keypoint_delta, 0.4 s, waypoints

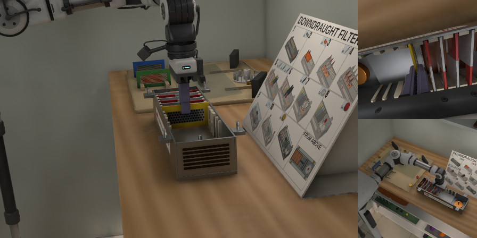R -7 355 1195, 1 100 0, -15 0 99, 3. Base. Camera 1232, -2 30 95, 100 6 0

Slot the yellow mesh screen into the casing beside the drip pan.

R500504500500500504501500495 B500500500
